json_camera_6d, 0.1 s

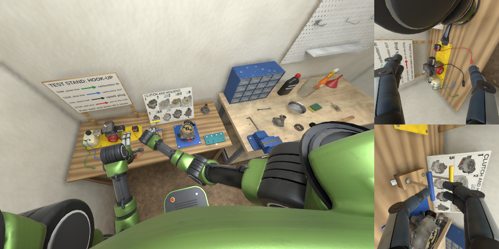R -246 55 937, -14 -38 91, -13 -91 -40, 23, tips 0 -21 145, 12 20 147, -12 20 147. L -328 120 734, -21 -28 94, 18 93 32, 126, tips 0 75 145, 12 -74 147, -12 -74 147. Base. Head -12 58. Camera 1834, 0 -53 -85
{"right": {"position": [-0.246, 0.055, 0.937], "rotation": [-0.981, 0.177, -0.075, -0.133, -0.908, -0.398], "gripper": 0.023, "thumb": [0.000, -0.021, 0.145], "index": [0.012, 0.020, 0.147], "middle": [-0.012, 0.020, 0.147]}, "left": {"position": [-0.328, 0.120, 0.734], "rotation": [0.962, -0.232, 0.144, 0.176, 0.930, 0.323], "gripper": 0.126, "thumb": [0.000, 0.075, 0.145], "index": [0.012, -0.074, 0.147], "middle": [-0.012, -0.074, 0.147]}, "base": [0.000, 0.000, 0.000], "head": [-0.208, 1.014]}

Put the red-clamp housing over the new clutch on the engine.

{"right": {"position": [-0.246, 0.053, 0.932], "rotation": [-0.981, 0.177, -0.075, -0.133, -0.907, -0.398], "gripper": 0.024, "thumb": [0.000, -0.021, 0.145], "index": [0.012, 0.020, 0.147], "middle": [-0.012, 0.020, 0.147]}, "left": {"position": [-0.328, 0.120, 0.734], "rotation": [0.962, -0.232, 0.145, 0.176, 0.930, 0.323], "gripper": 0.126, "thumb": [0.000, 0.075, 0.145], "index": [0.012, -0.074, 0.147], "middle": [-0.012, -0.074, 0.147]}, "base": [0.000, 0.000, 0.000], "head": [-0.208, 1.014]}
